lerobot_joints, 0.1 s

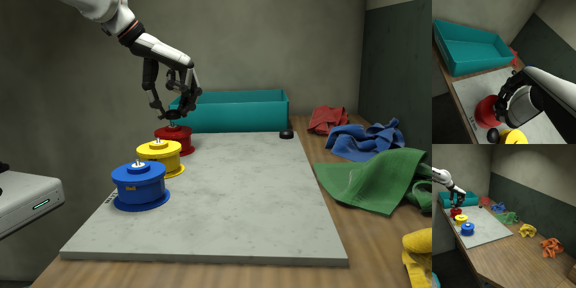R joints -34 -9 121 6 37 -33, 453 326 923, 1 1 -100, 68 73 1, 32, tips 21 38 176, 34 90 178, 9 92 178, -15 61 79, -31 60 72. Torso joints 355. Base. Camera 898 -397 1095, -40 87 -30, 92 40 -5
{"j1.pos": -33.9, "j2.pos": -8.8, "j3.pos": 120.9, "j4.pos": 5.6, "j5.pos": 36.9, "j6.pos": -33.0, "grip.pos": 23, "thumb_x.pos": 21.2, "thumb_y.pos": 37.6, "thumb_z.pos": 176.3, "index_x.pos": 33.7, "index_y.pos": 89.9, "index_z.pos": 177.6, "middle_x.pos": 9.2, "middle_y.pos": 91.8, "middle_z.pos": 177.8, "ring_x.pos": -14.7, "ring_y.pos": 61.0, "ring_z.pos": 78.9, "little_x.pos": -31.4, "little_y.pos": 59.5, "little_z.pos": 71.8, "t1.pos": 355.4, "forward.pos": 0.0, "left.pos": 0.0, "turn_left.pos": 0.0}

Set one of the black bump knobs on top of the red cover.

{"j1.pos": -33.6, "j2.pos": -8.9, "j3.pos": 121.3, "j4.pos": 6.3, "j5.pos": 37.4, "j6.pos": -34.4, "grip.pos": 12, "thumb_x.pos": 22.4, "thumb_y.pos": 50.1, "thumb_z.pos": 174.0, "index_x.pos": 32.7, "index_y.pos": 84.0, "index_z.pos": 175.9, "middle_x.pos": 9.1, "middle_y.pos": 85.7, "middle_z.pos": 175.7, "ring_x.pos": -15.1, "ring_y.pos": 61.5, "ring_z.pos": 78.6, "little_x.pos": -30.7, "little_y.pos": 59.5, "little_z.pos": 71.7, "t1.pos": 355.5, "forward.pos": 0.1, "left.pos": 0.1, "turn_left.pos": 0.0}
